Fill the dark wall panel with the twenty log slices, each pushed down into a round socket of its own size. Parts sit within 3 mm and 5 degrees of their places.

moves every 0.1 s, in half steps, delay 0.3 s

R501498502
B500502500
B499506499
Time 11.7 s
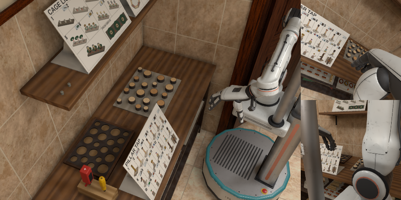C548 R594801498499600500417500555136t521485675i530648677m506649678r482650673l460647646e675712572

B497513497
B496519496
R500500500 B495525495
B493531494
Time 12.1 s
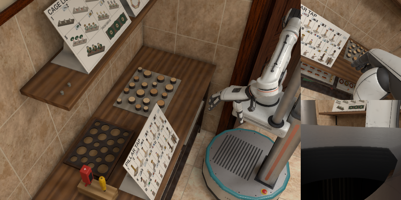C548 R593801497499600500417500556136t521485675i530648677m506649678r482650673l460647646e674712571

B492538493
B491543492
B490547491
B490552490
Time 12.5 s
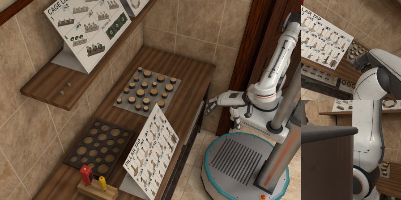C548 R588801487499600499418500557136t521485675i530648677m506649678r482650673l460647646e670712561

B489557489
B488560489
B487563488
B487566487
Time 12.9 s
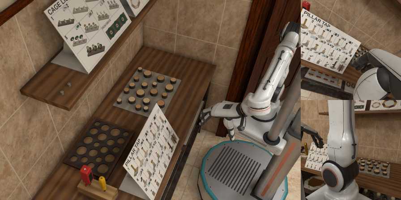C548 R575801467499600500420500560136t521485675i530648677m506649678r482650673l460647646e660712536

B486569487
B486570487
B486571486
B486571486
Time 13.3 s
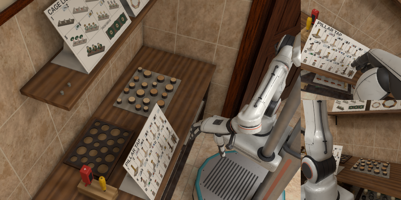C548 R563801447499600500422500562136t521485675i530648677m506649678r482650673l460647646e651712517

B485571487
B485570487
B486570487
B487568487
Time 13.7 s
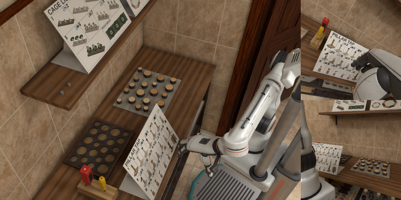C548 R543801420499600500425500566136t521485675i530648677m506649678r482650673l460647646e633712483

B487565487
B487562488
B488558489
B489554490
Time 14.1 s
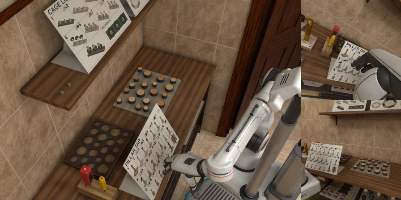C548 R528801401499600500427500568136t521485675i530648677m506649678r482650673l460647646e622712463

B490551490
B491546491
B492540492
B493535494
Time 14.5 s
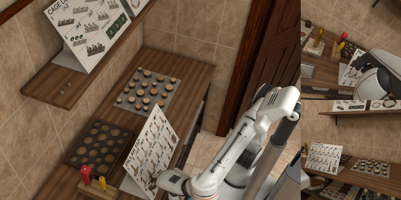C548 R513801383499600500429500571136t521485675i530648677m506649678r482650673l460647646e608712441

B494529495
B495523495
B497516496
B498510498
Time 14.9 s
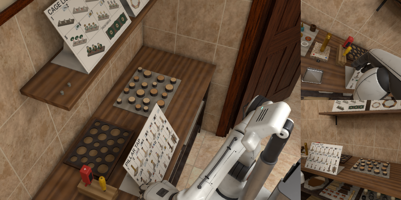C548 R501801370500600500431500572136t521485675i530648677m506649678r482650673l460647646e597712424

hold
hold
hold
hold
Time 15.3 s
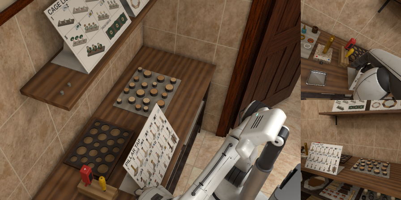C548 R498801366500600500432500573136t521485675i530648677m506649678r482650673l460647646e594712420

hold
E491499
E469496
E441492
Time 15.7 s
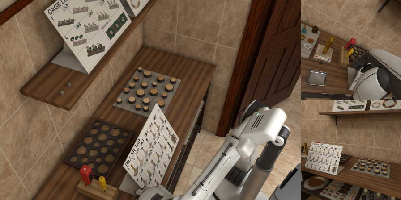C548 R498801366499600500432500573136t521485675i530648677m506649678r482650673l460647646e594712420

E422490
E425490
E450493
hold
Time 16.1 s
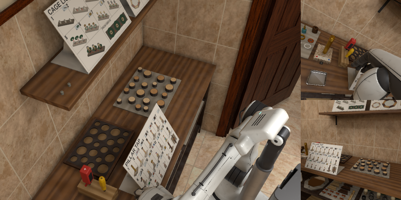C548 R498801366499600500432500573136t521485675i530648677m506649678r482650673l460647646e594712420

hold
hold
hold
hold
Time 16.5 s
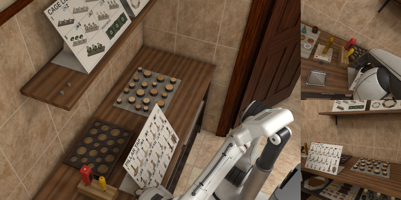C548 R498801366499600500432500573136t521485675i530648677m506649678r482650673l460647646e594712420

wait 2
Rr500498500
Ri502500500m501500500r500472500l501489505
Ri503500500m502500500r501427480l505450508
Ri503500500m503500500r503413438l510414480
Rr503442426l509423439
Rr502480450l506460437
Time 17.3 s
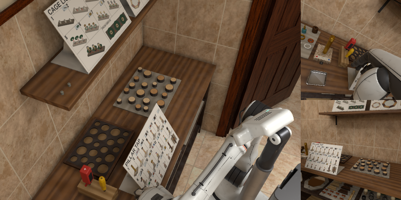C548 R498801366499600500432500573136t521485675i532648677m507649678r482615671l462630653e594712420

Rl501494462
Rr501500497
R503498507t500502501i500494501m500497500r500501494l500502494
R506494531500504500500t500508501i500489501m500492500r500501494
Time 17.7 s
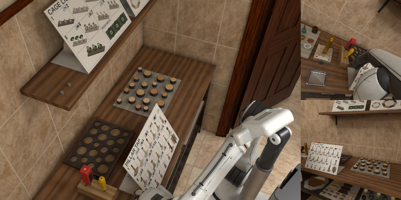C548 R498801366499600500432500573136t521484675i533648677m509649678r485556600l470553593e594712420

R510490560500510500500t500513502i500486501m500488500
R516488588500512500500t500514501i501489500m500488500
R519486604500514500500i501489500m500488500
R520488610502516501500i500489500m500488500
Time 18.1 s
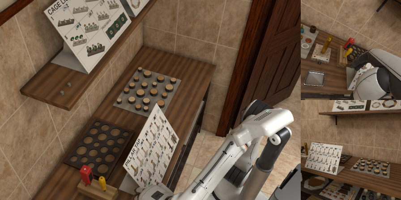C548 R499801371500600500433500575132t521488676i533639678m509644678r486557595l469555585e595712421

R521490613502516501500t500502498i500489500m500488500
R522492611503516499500t500508500i500489500m500488500
R524492612504516501500t500511500i500489500m500488500
R522494611504514501500t500512500i500489500m500488500
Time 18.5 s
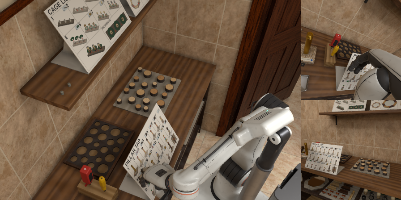C548 R503798396499600499443501582102t522501677i534623678m509626678r486557594l469555585e611714431

R521496613504514501500t500510500i500495500m500488500
R522500614504514501500t500510500i500495500m500495500
R524502612504512501500t500511500i500496500m500496500
R524502612504512501500t500499500i500499500m500499500
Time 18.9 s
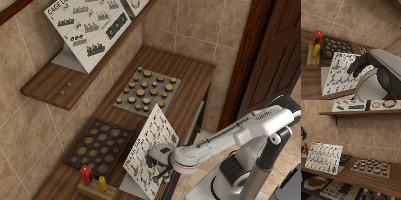C548 R507797417499600498450501587078t522513677i534611678m509613678r486557594l469555585e622718432

R522504614504512501500t500502499i500496499m500496499r500500499l501500499
R521506613506510499500t500501500i500499500m500499500r500500499l501500500
R522508614507510500500t500506500i500499500r500501500
R524510612506510502500t500505500r500501500
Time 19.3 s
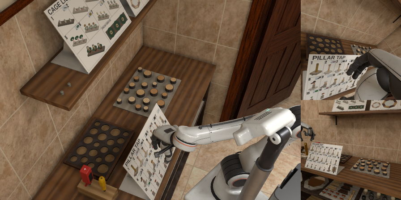C548 R512797441499600498458501591066t522520677i534607678m509607678r486557594l469555585e633722423

R524512612506508502500t500504500i500498500m500498500r500500499l500500499
R522514614506508502500i500500499m501500500r500499500l500500501
R522516611504508501500i500501500l500500501
R522516611504508501500i500501500m500501500r500500501l500500501
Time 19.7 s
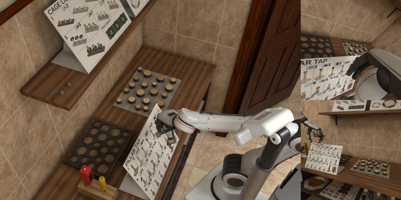C548 R517800466500600499464501593060t522525677i534606678m509606678r486557594l470555585e633722407

R521518613506506502500
R521522613506506502500
R522524611
R522526611506504499500
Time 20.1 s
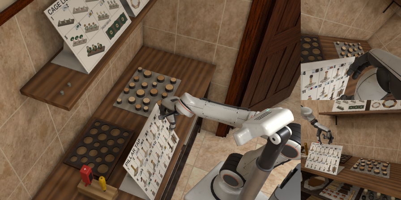C548 R521803490499600499469501595058t522527677i534606678m509606678r486557594l469555585e620718399

R520526610
R520528610506504502500
R521530608
R520530607
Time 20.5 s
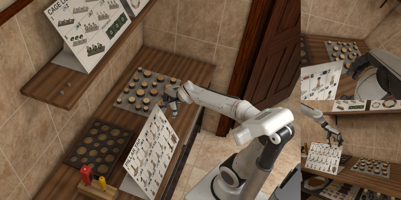C548 R526810517500600500471500596058t522527677i534606678m509606678r486557594l469555585e600712408

R519532609
R519534609
R519536609
R518538606
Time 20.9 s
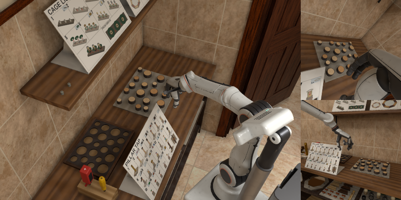C548 R530817540499600500472499596058t522527677i534606678m509606678r486557594l469555585e589712425

R516540605504500501500
R516540605504498501500
R516542605
R515544604506498502500
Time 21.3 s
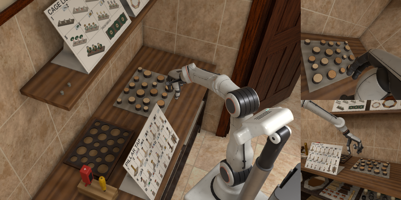C548 R533824560499600500472500596058t522527677i534606678m509606678r486557594l469555585e584715440

R512546604506496502500
R510546603504496501500
R511548602504496501500
R511550602506496502500
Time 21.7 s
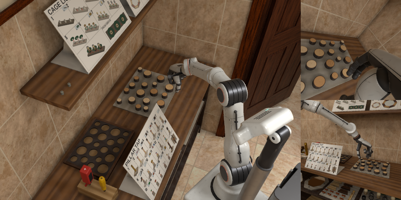C548 R537835586499600501469499595058t522527677i534606678m509606678r486557594l469555585e579726466

R510550600506494502500
R507552601506494502500
R506552598504494501500
R505550585503494502500
